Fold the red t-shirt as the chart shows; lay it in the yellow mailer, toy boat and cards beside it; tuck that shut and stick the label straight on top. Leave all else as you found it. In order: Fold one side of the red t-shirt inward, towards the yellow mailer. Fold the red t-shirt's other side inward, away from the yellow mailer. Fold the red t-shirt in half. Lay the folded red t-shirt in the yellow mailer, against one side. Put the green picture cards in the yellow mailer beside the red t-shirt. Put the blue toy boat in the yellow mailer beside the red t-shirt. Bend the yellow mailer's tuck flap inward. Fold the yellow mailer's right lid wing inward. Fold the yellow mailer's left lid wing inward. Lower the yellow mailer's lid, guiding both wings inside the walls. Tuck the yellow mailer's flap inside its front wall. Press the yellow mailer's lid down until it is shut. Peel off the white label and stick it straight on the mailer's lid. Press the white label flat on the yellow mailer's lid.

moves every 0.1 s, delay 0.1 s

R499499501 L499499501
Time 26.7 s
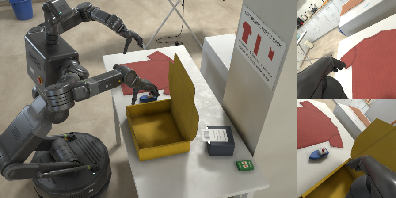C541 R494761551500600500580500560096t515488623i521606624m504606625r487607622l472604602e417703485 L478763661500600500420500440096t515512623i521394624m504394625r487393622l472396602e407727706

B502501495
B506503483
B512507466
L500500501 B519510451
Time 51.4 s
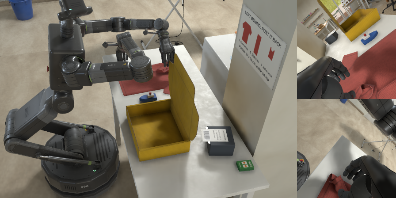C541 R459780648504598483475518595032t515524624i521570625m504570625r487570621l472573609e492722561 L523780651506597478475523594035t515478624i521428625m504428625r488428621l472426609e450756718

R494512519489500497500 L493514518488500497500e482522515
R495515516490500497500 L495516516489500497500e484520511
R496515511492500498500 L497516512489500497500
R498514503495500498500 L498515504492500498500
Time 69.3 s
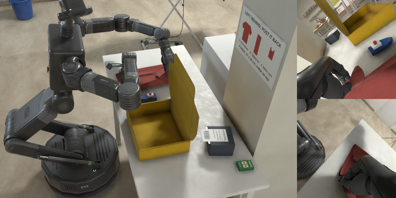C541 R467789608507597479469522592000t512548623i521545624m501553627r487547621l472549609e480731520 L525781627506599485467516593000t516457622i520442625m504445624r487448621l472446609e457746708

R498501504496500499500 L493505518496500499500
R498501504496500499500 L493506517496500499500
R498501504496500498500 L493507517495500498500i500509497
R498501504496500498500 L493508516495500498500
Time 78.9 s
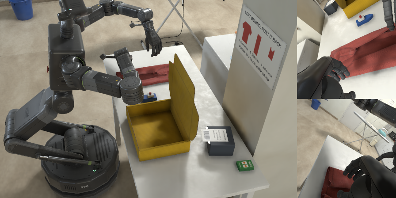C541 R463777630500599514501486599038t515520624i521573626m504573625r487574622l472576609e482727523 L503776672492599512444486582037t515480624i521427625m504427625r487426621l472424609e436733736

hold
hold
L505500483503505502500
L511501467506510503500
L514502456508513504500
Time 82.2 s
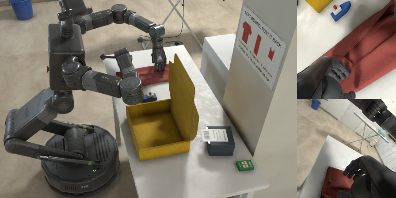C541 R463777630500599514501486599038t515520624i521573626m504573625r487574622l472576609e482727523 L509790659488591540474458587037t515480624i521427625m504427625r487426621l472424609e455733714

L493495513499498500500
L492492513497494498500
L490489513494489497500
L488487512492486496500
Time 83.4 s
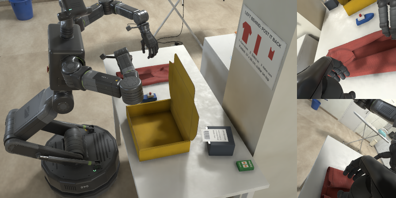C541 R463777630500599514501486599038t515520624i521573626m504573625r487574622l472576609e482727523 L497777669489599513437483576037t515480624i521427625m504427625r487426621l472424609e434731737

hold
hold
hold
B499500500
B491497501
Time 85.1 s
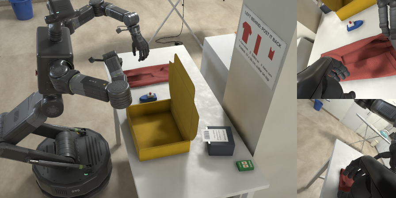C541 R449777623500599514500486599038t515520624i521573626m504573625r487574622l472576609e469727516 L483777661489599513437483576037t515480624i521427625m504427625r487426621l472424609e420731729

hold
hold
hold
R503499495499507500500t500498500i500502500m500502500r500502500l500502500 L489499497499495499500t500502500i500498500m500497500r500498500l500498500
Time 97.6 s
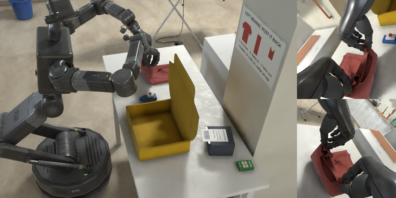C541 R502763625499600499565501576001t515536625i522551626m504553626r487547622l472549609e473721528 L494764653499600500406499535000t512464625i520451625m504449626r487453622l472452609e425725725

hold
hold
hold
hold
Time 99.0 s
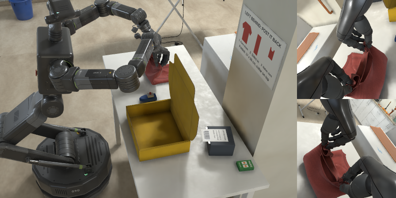C541 R516765629495600495565507576001t515536625i522551626m504553626r487547622l472549609e477722539 L509765657493600503407493535000t512464625i520451625m504449626r487453622l472452609e432725718

R523509506498500502500 L523510506501499503500
R521512505497500501500 L521512506501499502500
R520512506497500501500 L520513505501500502500
R518515505498500501500 L518514505501500502500
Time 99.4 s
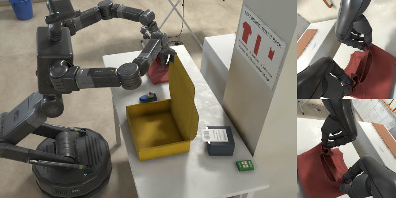C541 R525770631492599491565512575001t515536625i522551626m504553626r487547622l472549609e479725546 L518770659489599504407488534000t512464625i520451625m504449626r487453622l472452609e437728712

R518515505498500502500 L517515505502500503500
R517516504497500502500 L517516504502500503500
R515516504497500502500 L516517503502500504500
R512516503497500502500 L513516503501500504500
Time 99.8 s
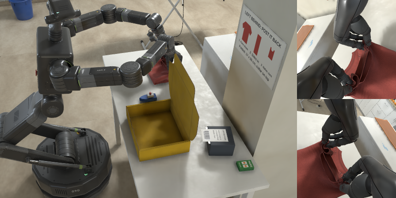C541 R532777633489599488564516575001t515536625i522551626m504553626r487547622l472549609e480729554 L525777661484599506408483534000t512464625i520451625m504449626r487453622l472452609e442731705

R510515503497500502500 L510514503501500503500
R508514502497500502500 L508514502502500503500
R507514502497500502500 L507514502502500503500
R507514502497500502500 L507514501502500504500
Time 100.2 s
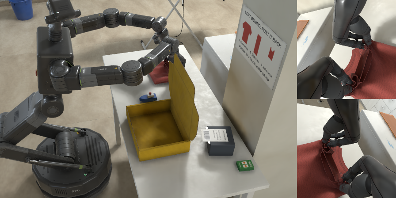C541 R536783634486598484563521574001t515536625i522551626m504553626r487547622l472549609e480731560 L529783662480598508408478534000t512464625i520451625m504449626r487453622l472452609e444734700

R507513502497500502500 L506514502502500503500
R504509501 L503509501501500502500
hold
L499498500
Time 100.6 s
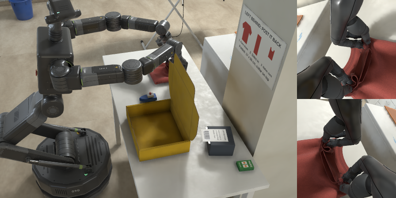C541 R538787634483597481563525574001t515536625i522551626m504553626r487547622l472549609e480734567 L531788663476597509409474534000t512464625i520451625m504449626r487453622l472452609e447736694

hold
R498499499499500500500
R499499500
hold
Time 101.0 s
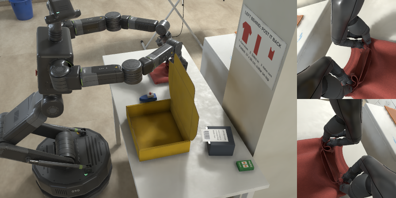C541 R538787634483597480563526574001t515536625i522551626m504553626r487547622l472549609e480734567 L531787663476597509409474534000t512464625i520451625m504449626r487453622l472452609e447736693

hold
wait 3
L498498500
hold
hold
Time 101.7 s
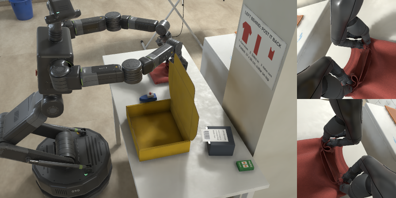C541 R538787634483597480563526574001t515536625i522551626m504553626r487547622l472549609e480734567 L531787663476597509409474534000t512464625i520451625m504449626r487453622l472452609e447736694

hold
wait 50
R498500499504500497500e502499490 L498500500499500496500l500499500
R497500498507500495500t502518493i498493497m500499498r500505500l499505501 L497501500497500492500t505483494i500506498m500501498r500495500l499495501e492502519
R496500497509500493500t501502498i499507500m500509500r499517502l498512501 L496501501496500490500t504499498i501491501m500490500r500489500l498485501
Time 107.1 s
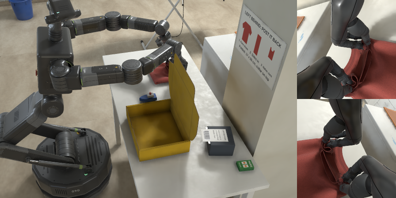C541 R538788634487598485563520575002t515536625i522551626m504553626r487548622l472550609e480734563 L531788663481598508408479534000t512464625i520451625m504449626r487452622l472450610e445736698

R496499498509500493500t500489499i499517501m500515500r500519501l499520501 L496499500496500490500t503512499i501481501m500486499r500481501l499481500
R496499498509500493500t500486499i500520499m500514499r500518500l501519500 L496499500496500490500t503515500i500479501m500482500r500480501l501481499
R497498498508501493500t500485500i500517499m500512500r501510499l502512499 L496498500496500489500t501515500i500482499r501488500
R497498498508501493500t500493500i500507499m500506500r501506499l502506499 L496498501496500489500t500507500i500491498m500493500r500493499l502493499
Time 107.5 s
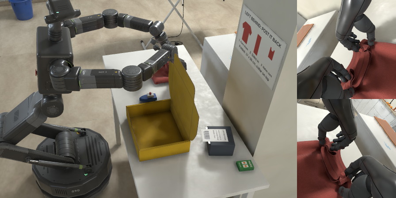C541 R538788634497600496565505576030t515524624i521570626m504569625r487569622l472571610e480735552 L530788662495600502406494535030t515476624i521431626m504430625r487431623l472429609e441738707

R497498498509500493500 L496497501496500489500t500502500i500498499
R497498498509500493500t500501500i500499500 L496497500496500490500
R497498498509500493500t500501500l500501500 L497498500496500490500t500499500
R497498498508500493500 L497498500496500490500
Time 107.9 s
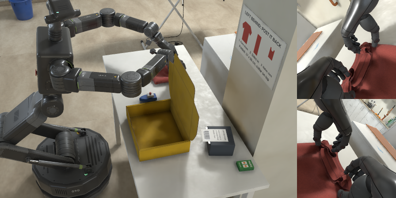C541 R537787634506599508565490575034t515523624i521571625m504571625r488571622l473573609e479737544 L530787662509600497407510535034t515478624i521429625m504429625r487428622l473426609e436740714

R498498499508500493500 L497498501496500489500
R498498499509500493500 L497498501496500489500
R498498499508500493500 L497499500496500490500
R498498499505500495500 L498498499497500494500
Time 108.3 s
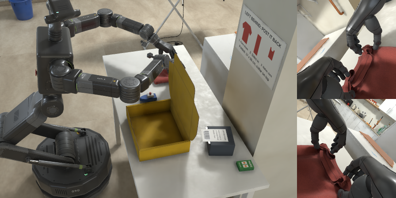C541 R537787634516597519563475573034t515523624i521571625m504571625r488571622l473573609e478740537 L530787663524597492409525534033t515477624i521429625m504429625r487428622l473426609e431744719

R499499499502500498500
R499499500
hold
hold
hold
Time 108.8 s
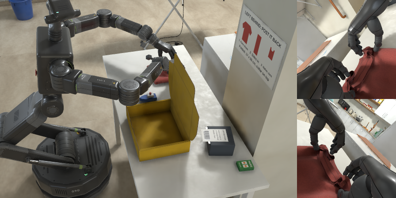C541 R537787634518596521563473573034t515523624i521571625m504571625r488571622l473573609e477741536 L529787662525596490410527533033t515477624i521429625m504429625r487428622l473426609e430745720

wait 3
R503499502501500499500 L504499500500500499500
R507499504 L509499501500500498500e505499495
R510500506501500499500 L512499500500500497500e507499493
R510499507501499498500 L512499500
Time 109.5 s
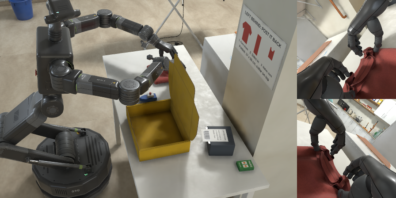C541 R540787635518596522562471573034t515523624i521571625m504571625r488571622l473573609e478741538 L533787663527596490410529533033t515477624i521429625m504429625r487428622l473426609e432744719

R510498506502500498500 L512499500499500498500
R509499505e502500510 L511499501
R510500504e502499511 L511500501
R511500504 L511500502500500499500
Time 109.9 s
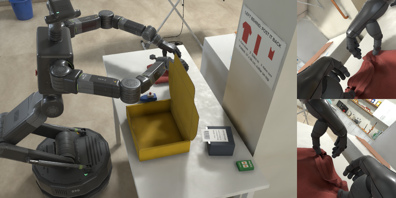C541 R544787638520595524562469572034t515523624i521571625m504571625r488571622l473573609e479741542 L538787663529595490411530533033t515477624i521429625m504429625r487428622l473426609e434745716

R511500504 L512500503
R511500504 L512500503
R511500503 L511500503
R511500503 L511499502
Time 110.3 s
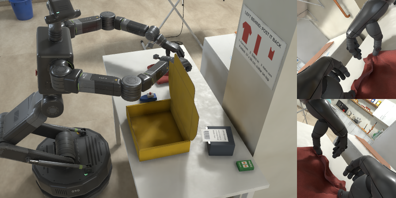C541 R549787639520595524562469572034t515523624i521571625m504571625r488571622l473573609e479742546 L543787664529595489411531533033t515477624i521429625m504429625r487428622l473426609e437746712

R512498502 L511498504
R512495503 L512495503
R511490502499500500500 L510490505500500501500
R508486501498499501500 L507485504501500502500
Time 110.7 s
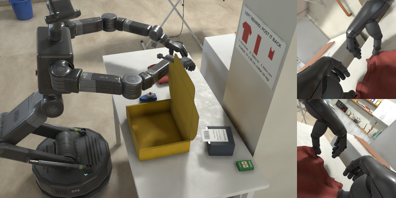C541 R554786640520595523562470573034t515523624i521571625m504571625r488571622l473573609e480743551 L548786665529595489411530533033t515477624i521429625m504429625r487428622l473426609e440746708

R499480496496500503500 L497480503502500504500
R488477494495500504500 L486477498503500506500
R479475492494500504500e500477490 L478476496503500507500e496479508
R475478492495500504500 L474478495503500507500e494479510
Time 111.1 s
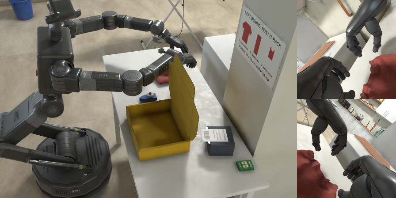C541 R551778638515597517563477574034t515523624i521571625m504571625r488571622l473573609e480736550 L544778666522597492409523534033t515477624i521429625m504429625r487428622l473426609e440739709

R471483490494500505500 L470483495502500507500e492483512
R466489490493500506500 L466488492502500508500
R462494490493500506500 L463494491503500508500
R461497490495500505500 L461498490503500507500
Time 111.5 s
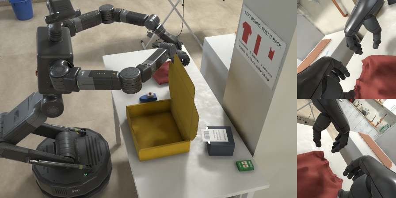C541 R540774635509599510564486576034t515523624i521571625m504571625r488571622l473573609e479731545 L533774664513599495407514535033t515477624i521429625m504429625r487428622l473426609e437734713

R461499490495500504500 L460499489502500506500
R460501489495500504500e496491484 L460501489502500506500e489492512
R459501490495500504500e495490485 L460501490502500506500
R462500490496500504500e496492488 L463500491502500506500
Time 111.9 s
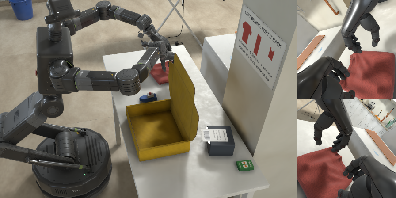C541 R523774630503600503565496576034t515523624i521571625m504571625r488571622l473573609e477726536 L515774659504600499406504535033t515477624i521429625m504429625r487428622l473426609e431730720

R475499494497500503500 L475499493
L489499497
hold
hold
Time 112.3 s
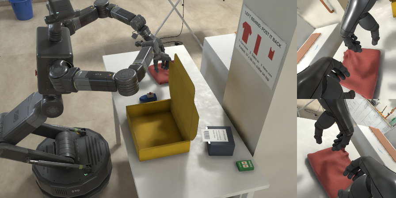C541 R517774628501600500565500576034t515523624i521571625m504571625r488571622l473573609e476725534 L509774658501600500406501535033t515477624i521429625m504429625r487428622l473426609e429729722

hold
R496505499502500499500t500495500i500505500m500505500r500506500l500505500 L495505497500496498500t500505500i500495500m500495500r500495500l500495500
R495511497504501497500 L492512495499491496500
R495516496505502496500 L489517493499488494500
